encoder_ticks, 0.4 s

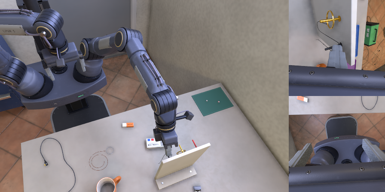R joints -52 22 6 78 -13 97 58, 305 49 394, 0 0 -100, 0 -100 0, 110. L joints 6 45 10 45 -26 63 77, 716 295 274, 47 -3 -88, 86 -22 46, 0. Torso joints 498. Base. Camera 886 72 1026, -48 27 -83, 42 91 6
1457,2301,2115,2931,1901,3156,2708,110,2113,2558,2162,2560,1755,2763,2927,0,498,0,0,2048

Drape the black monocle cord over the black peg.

1457,2301,2115,2931,1901,3156,2708,110,2113,2558,2162,2560,1755,2763,2927,0,498,0,0,2048
